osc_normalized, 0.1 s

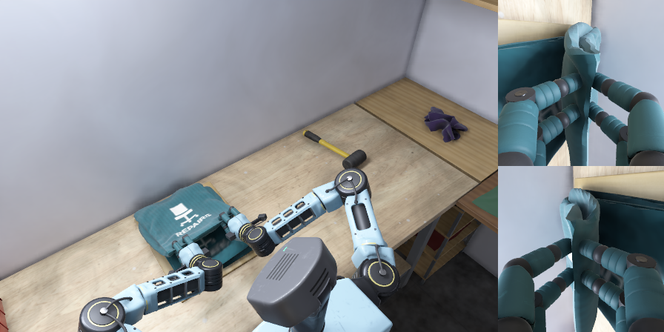R 567 -104 1022, 89 3 -45, -45 -3 -89, 3, tips 18 -14 130, 19 5 126, -19 6 127, -19 -12 131. L 558 72 1021, 89 5 -46, 46 2 89, 4, tips 18 14 130, 19 -5 127, -19 -7 127, -19 11 130. Base. Camera -150 228 2049, 61 -37 -71, -56 -83 -5

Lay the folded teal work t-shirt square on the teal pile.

[-0.030, -0.002, -0.028, 0.003, 0.009, 0.000, 1.00, 0.000, 0.000, 0.000, 0.000, 0.000, 0.000, 0.000, 0.000, 0.000, 0.000, 0.000, 0.000, -0.030, -0.002, -0.031, 0.000, 0.000, 0.000, 1.00, 0.000, 0.000, 0.000, 0.000, 0.000, 0.000, 0.000, 0.000, 0.000, 0.000, 0.000, 0.000, 0.000, 0.000, 0.000]
